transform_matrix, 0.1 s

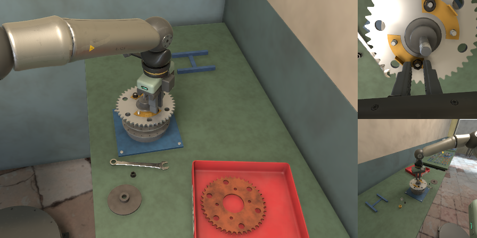R 601 -15 127, 0 0 -100, 64 77 0, 17. Camera 487 -669 777, 18 66 -73, 97 -22 4
matrix: -0.772 0.635 0.002 0.601 0.635 0.772 0.001 -0.015 -0.001 0.002 -1.000 0.127; gripper: 0.017

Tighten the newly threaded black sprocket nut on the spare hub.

matrix: -0.810 0.587 0.001 0.601 0.587 0.810 0.001 -0.015 -0.001 0.002 -1.000 0.123
